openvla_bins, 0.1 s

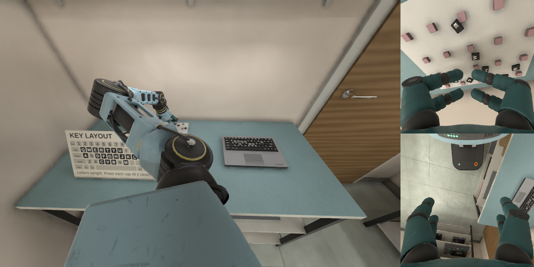R 230 130 64, 0 74 67, -22 -66 72, 112, tips 19 -66 131, 19 66 131, -19 66 131, -19 -66 131. L -197 -55 839, 10 54 84, -95 -21 24, 11, tips 19 14 109, 19 -14 109, -19 -14 109, -19 14 109. Base. Head 77 42. Camera 1375, 0 -74 -68

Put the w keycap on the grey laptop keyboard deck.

128 128 128 128 128 128 255 128 128 128 128 128 128 128 128 128 128 128 128 126 130 131 128 125 126 25 128 128 128 128 128 128 128 128 128 128 128 128 128 128 128 128 128
